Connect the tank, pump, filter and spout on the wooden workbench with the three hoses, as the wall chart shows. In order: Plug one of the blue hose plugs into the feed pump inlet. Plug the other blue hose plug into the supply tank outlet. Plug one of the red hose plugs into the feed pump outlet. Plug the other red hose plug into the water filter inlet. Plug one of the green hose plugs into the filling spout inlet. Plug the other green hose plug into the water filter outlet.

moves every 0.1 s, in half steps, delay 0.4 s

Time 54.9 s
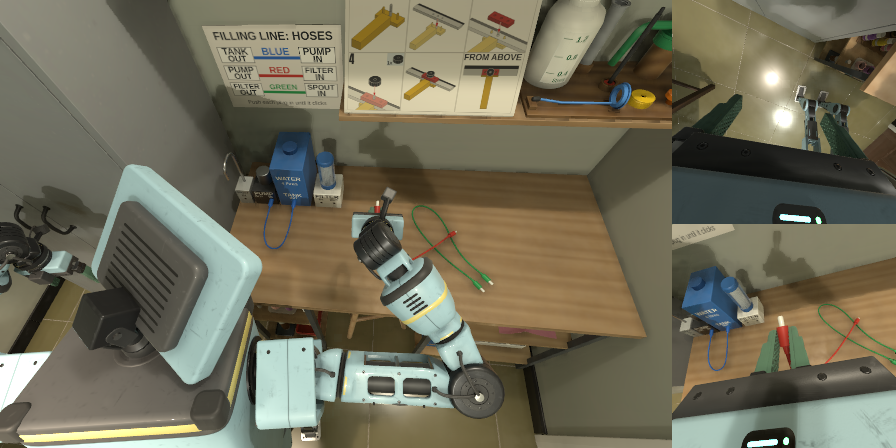C558 R513673368509562578599500488015e548673268 L307699339500600500600500503110e257670286

hold
hold
hold
hold
hold
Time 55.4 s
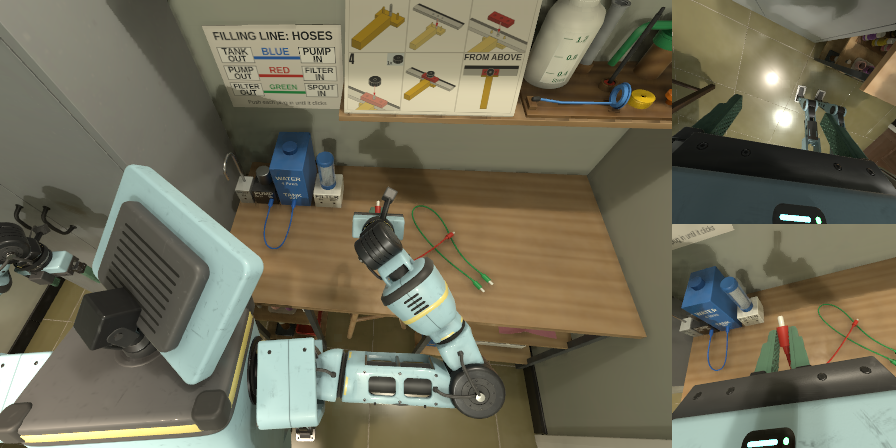C558 R513673368509562578599500488015e548673268 L307699339500600500600500503110e257670285

hold
hold
hold
R465524517496500501500
R430548535490500501500
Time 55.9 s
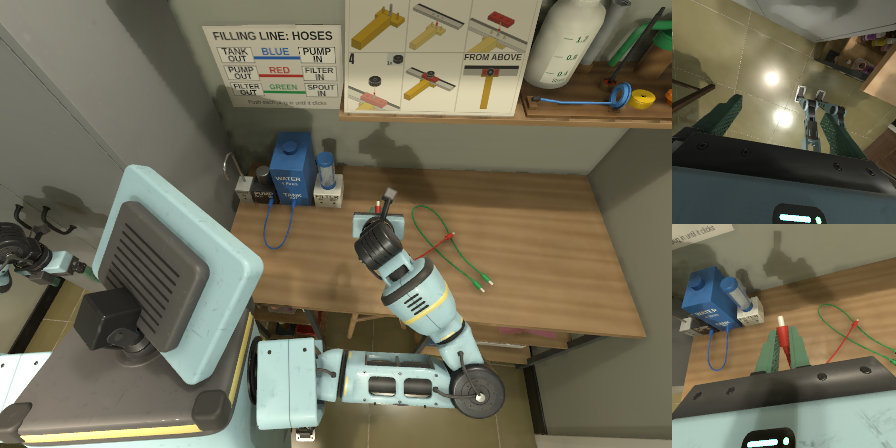C558 R513673368509562578599500488015e548673268 L307699339500600500600500503110e257670285

R416558544489500499500
R416556544490500501500
R416556541490500504500
R418556540489500502500
R416556541489500502500e467500611
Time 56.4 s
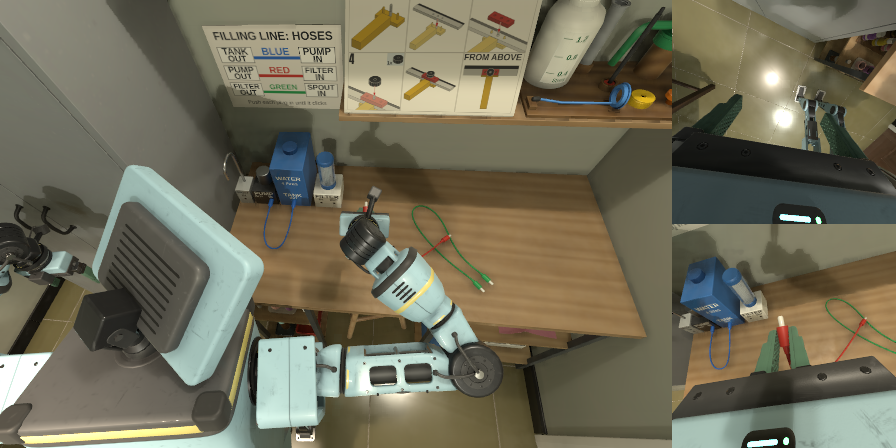C558 R503680373509565575599500488015e549672276 L307699338500600500600500504110e257670285

R416554541490500501500
R419554541490500501500
R418556540489500502500
R418554540490500501500
R416554541490498501500
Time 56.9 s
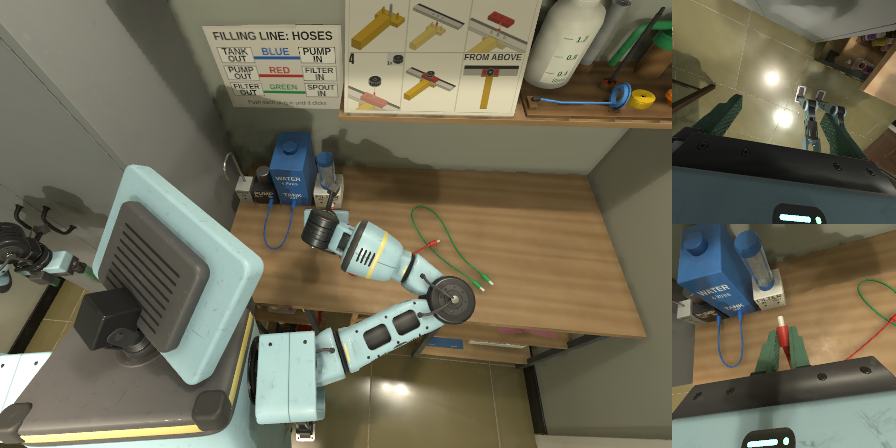C558 R480696384508573568599500488015e543671307 L307699339500600500600500503110e257670285

R416556541490498504500
R416554541490500504500
R416556541490500501500e423518564
R416554541490500501500
R416554541491500502500
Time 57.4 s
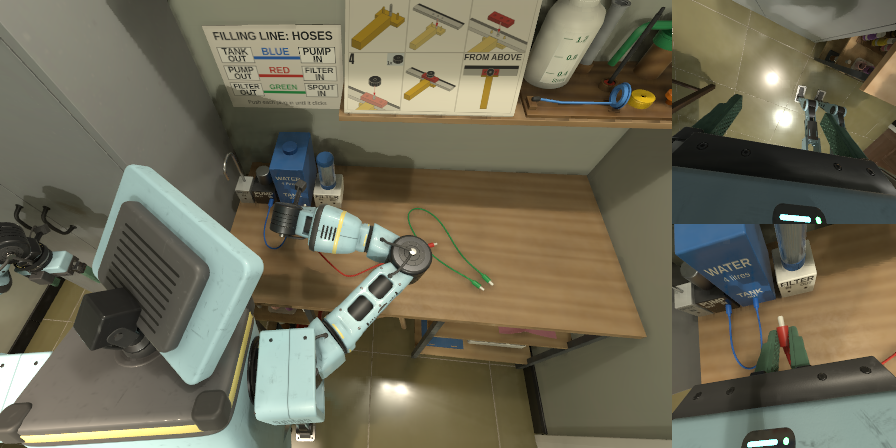C558 R457711395507579560599500488015e527675333 L307699339500600500600500503110e257670285

R416554541491500502500
R419556541491500502500
R422556542494500502500
R426556540497498503500
R431556539498498501500
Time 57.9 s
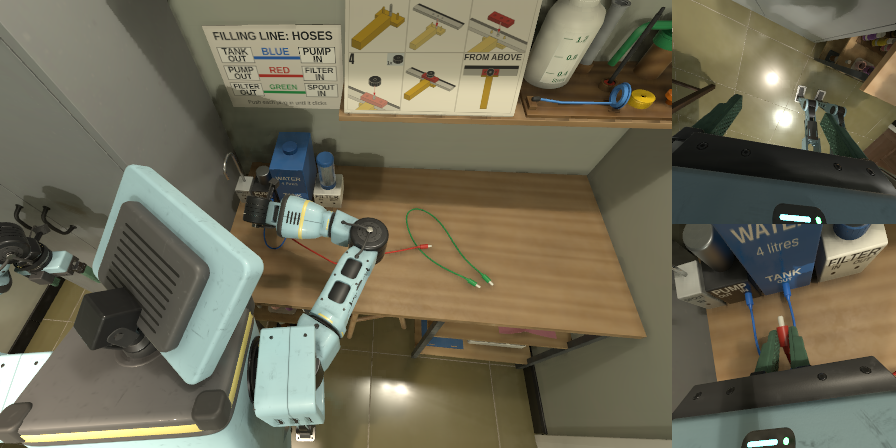C558 R432728408507585552599500488015e500683352 L307699339500600500600500503110e257670286

R439554540
R449544542
R465534542
R478524538
R491512524
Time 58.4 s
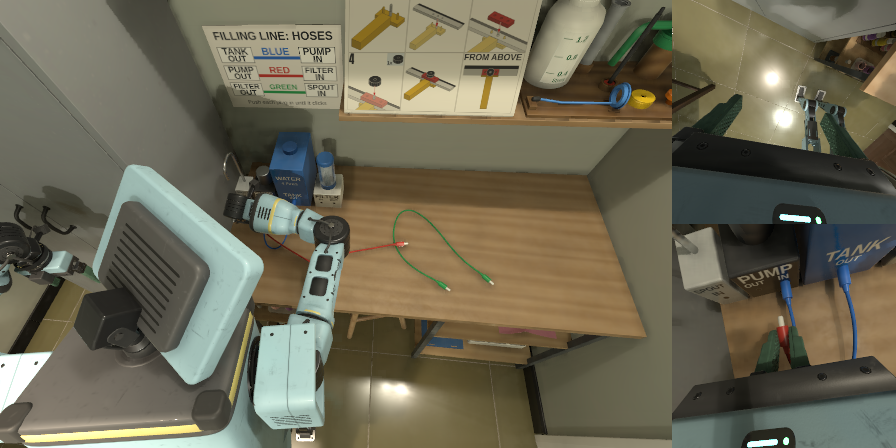C558 R413742417506587548599500488015e482689357 L307699339500600500600500503110e257670286

hold
R501500502
hold
hold
hold
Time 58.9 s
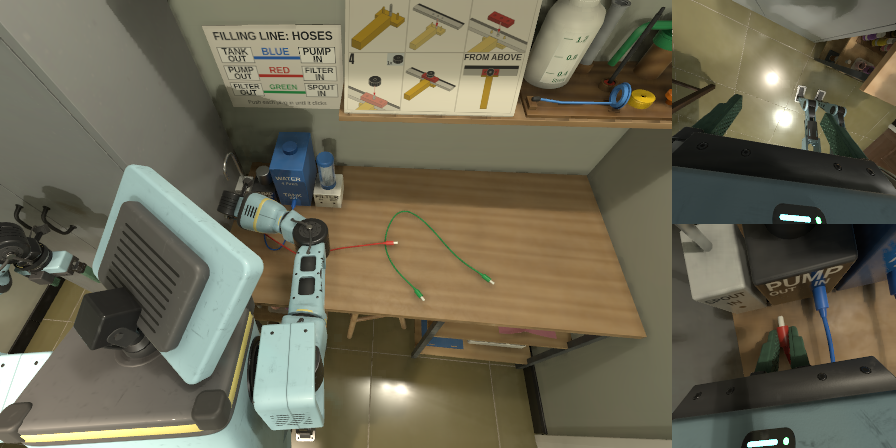C558 R406749426506587549599500489015e468692358 L307699339500600500600500503110e257670286

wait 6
R511498506503500500500
R520498514504500499500
R517498517
R507498518
R500498518
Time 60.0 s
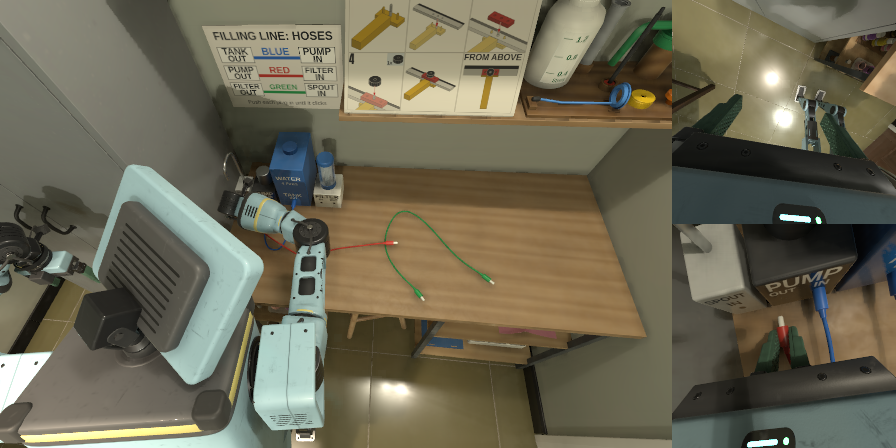C558 R406750426505587549599500489015e468692358 L307699339500600500600500503110e257670285

R500500518
R503500521
R503500524501500502500
R501498520
R502498511
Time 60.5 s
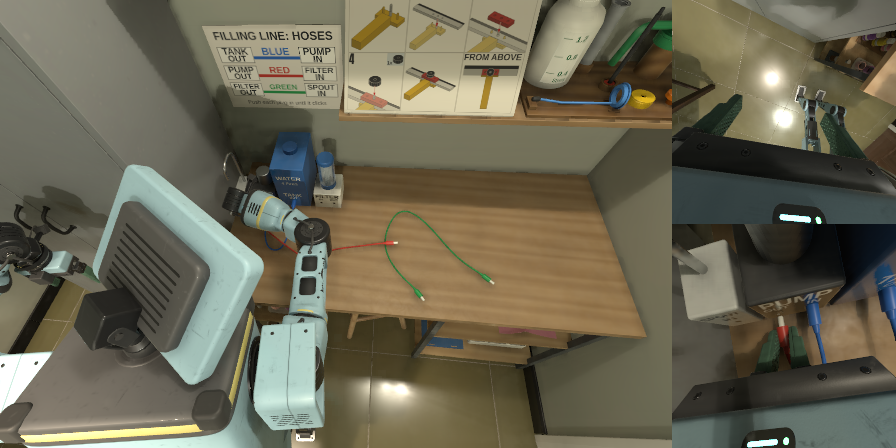C558 R409749430506586550599500489015e469692358 L307699339500600500600500503110e257670285

hold
hold
R503498519504500499500
R504498526
R504498531506500500500
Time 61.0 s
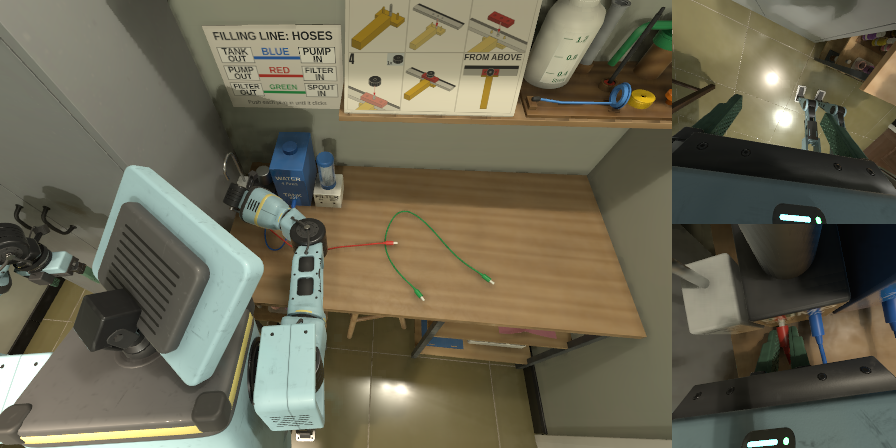C558 R410749433506587550599500489015e466692358 L307699338500600500600500503110e257670285

R504498531
R504498531508500501500
hold
hold
R503498521506498500500
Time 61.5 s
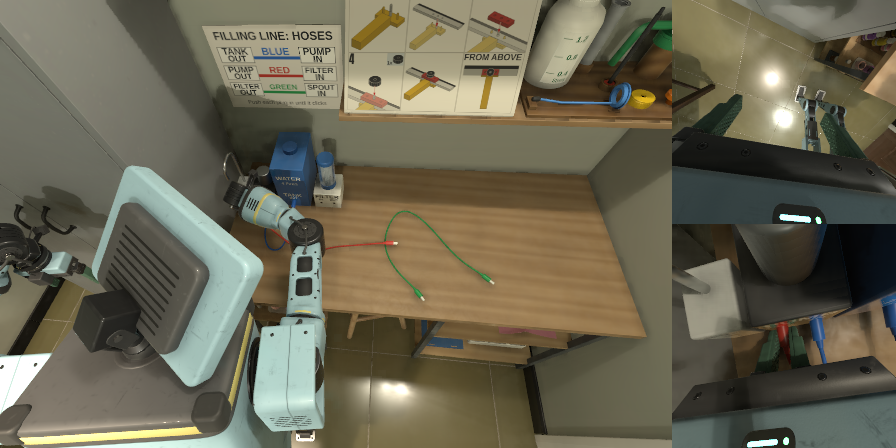C558 R410749435506587549599499488015e465691358 L307699338500600501600500503110e257670285

R503498513
R501498504504498502500
R499498496501500502500
hold
R499498496
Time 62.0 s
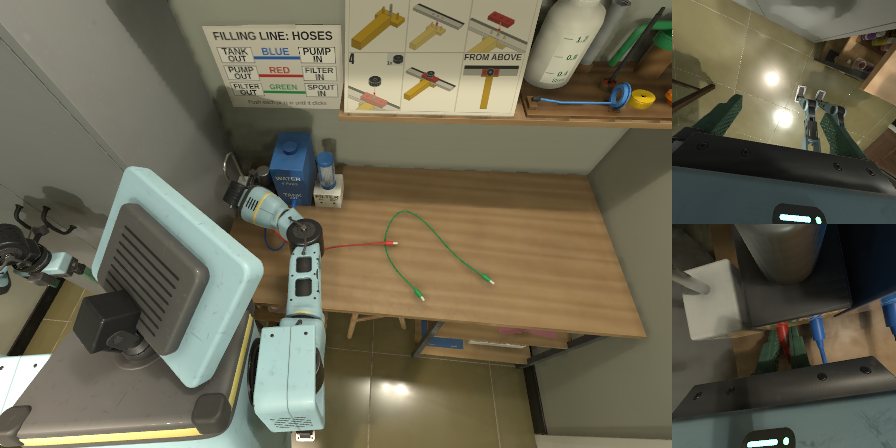C558 R410749435506587549599499488015e465691358 L307699338500600501600500503110e257670285

hold
hold
R499498496500498500516
hold
hold
hold
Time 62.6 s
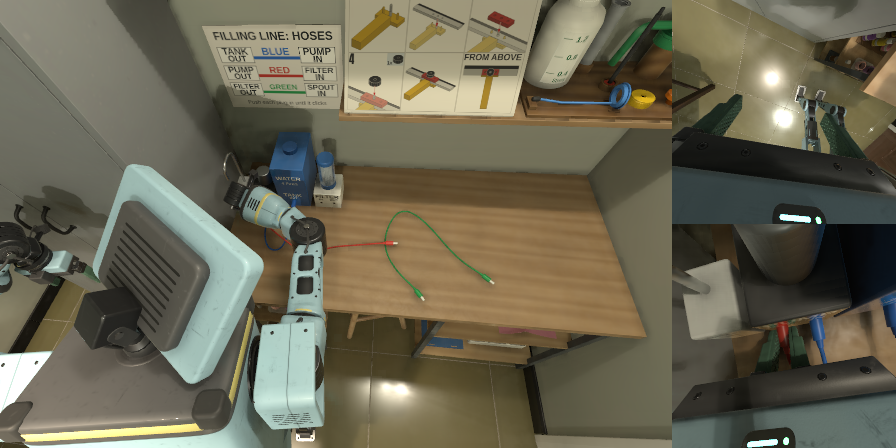C558 R410749435506587550599500488015e466691358 L307699339500600500600500503110e257670286

hold
hold
R502496496
R497482476
R493464450499500498503
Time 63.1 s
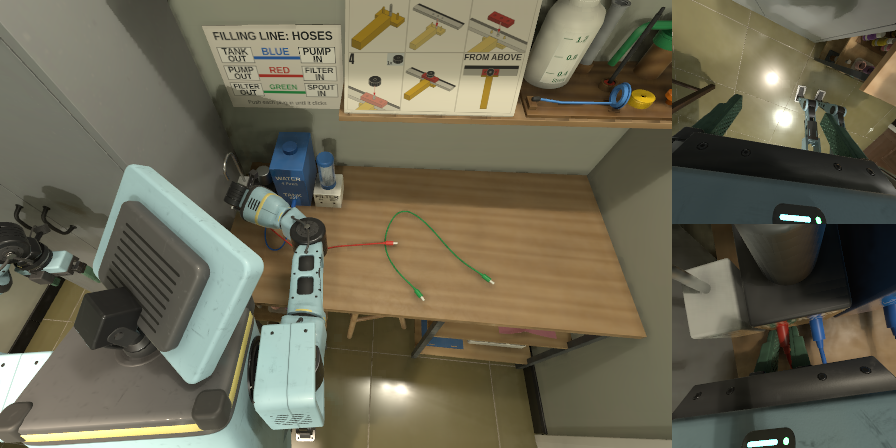C558 R410749435505587550599500489023e466691358 L307699339500600500600500503110e257670285

R492448430
R497442420500504500500
R524444424500512500500
R554450431497522500500
R580464449497532500500
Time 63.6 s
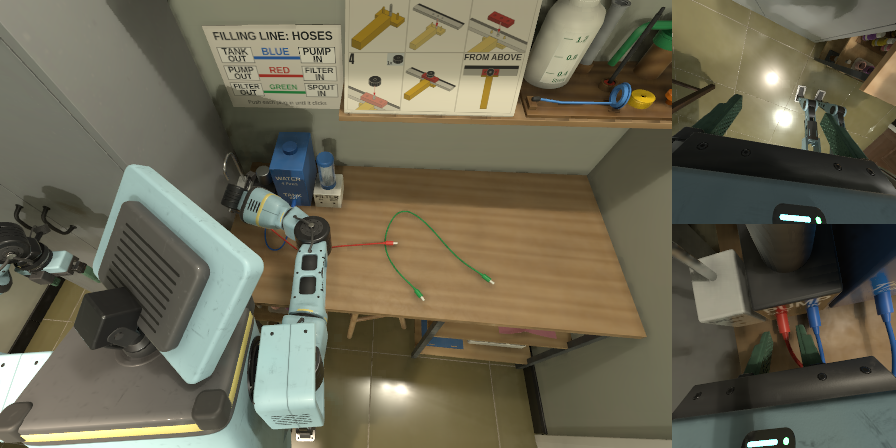C558 R409744427505587550599500489034e473688359 L307699339500600500600500503110e257670285

R599476464497540500500
R608484472496542501500e565502480
R610484473496542501500
R610488473497542500500
R610488473497544500500
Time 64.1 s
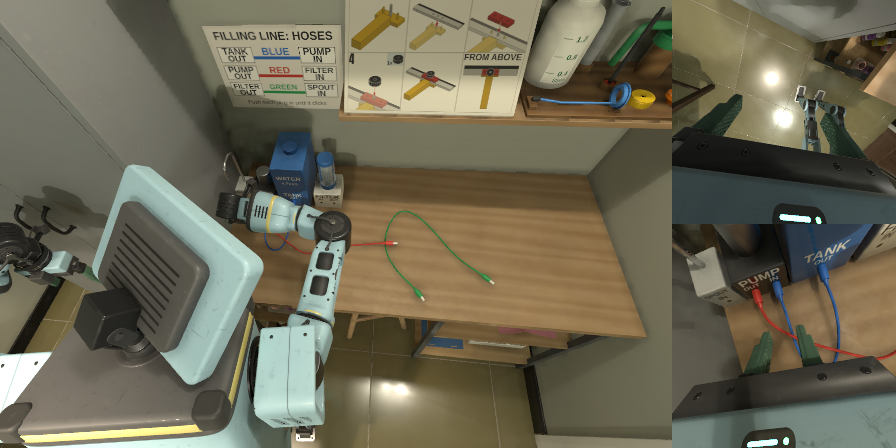C558 R422731409514587548596500471034e488683356 L307699339500600500600500503110e257670285

R608496472497544500500e562486467
R608500472499544498500e562480464
R608504472500542500500e561486460
R605510472498542501500
R605512472498542501500
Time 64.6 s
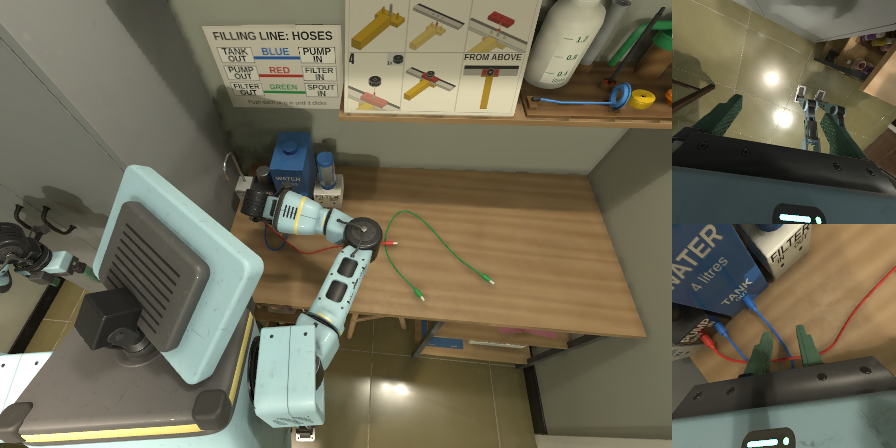C558 R448727403529588538579500439034e503683350 L307699339500600500600500503110e257670285

R604518473499542498500
R605518472499542498500
R603520471500540500500
R597526474500538500500
R584536477500534500500
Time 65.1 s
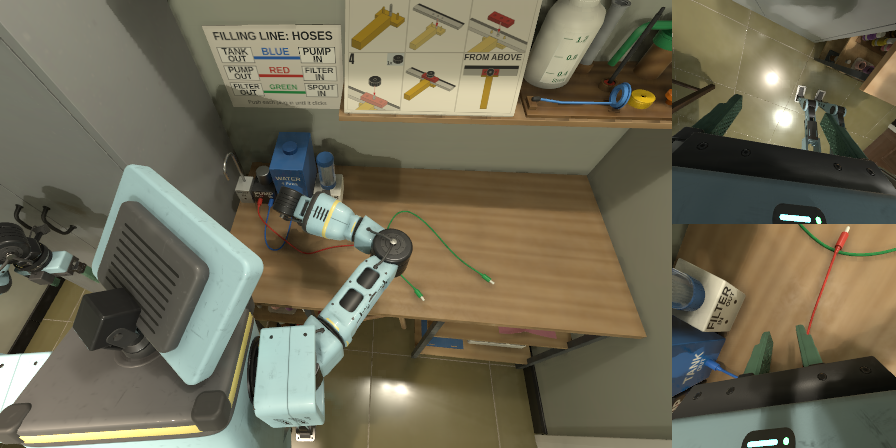C558 R478729395540588523549501413034e520681339 L307699339500600500600500503110e257670285

R553548485500522500500
R526552493500512500500
R509534498
hold
R500500500
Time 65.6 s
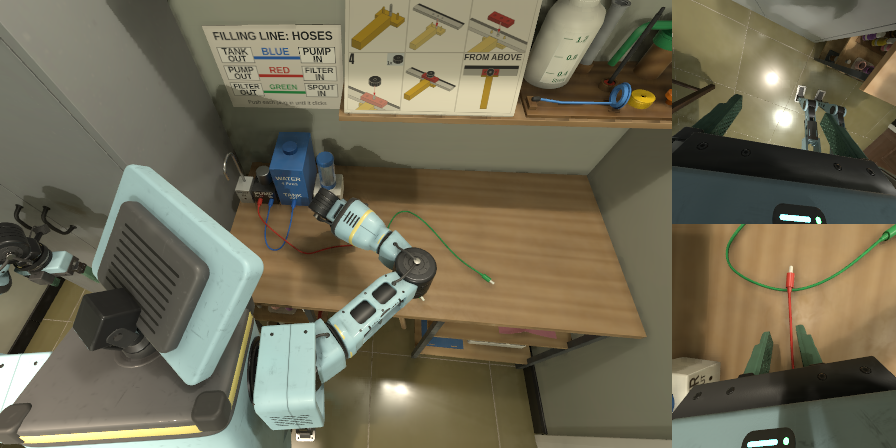C558 R505736388546588507514500401034e531683327 L307699339500600500600500503110e257670285

hold
hold
R537504500500510494500
R577510500499522490500
R591514498499526490500
R585518497499522490500
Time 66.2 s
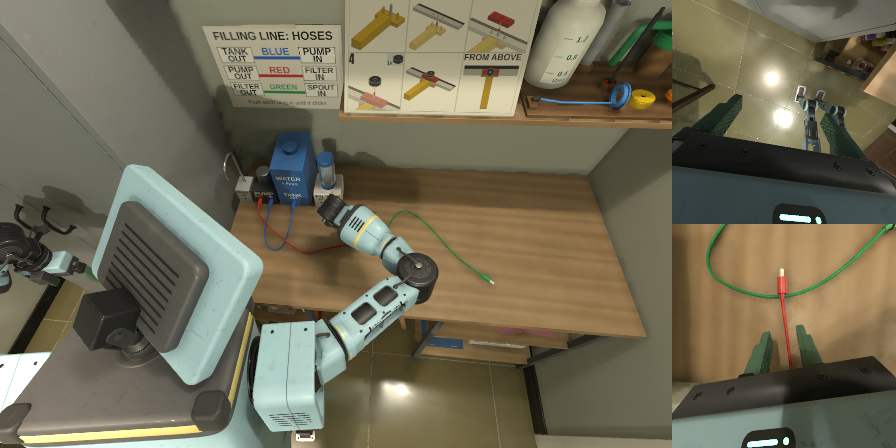C558 R508743387547588504509500400034e532685326 L307699339500600500600500503110e257670285

R557532498499516493500
R526544499
R508540501500502497500
R501530502
R498514501
